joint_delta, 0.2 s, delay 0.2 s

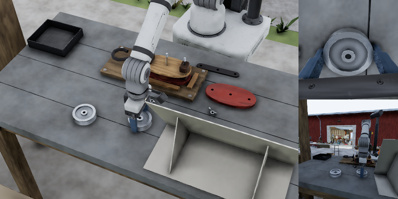R joints -6 40 85 0 55 -94, 669 60 836, 0 0 -100, 99 16 0, 79. Torso joints 387. Base. Camera 1413 615 1932, -56 -39 -73, -53 84 -4

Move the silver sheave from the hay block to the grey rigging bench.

R501499501500500499515 B500500500
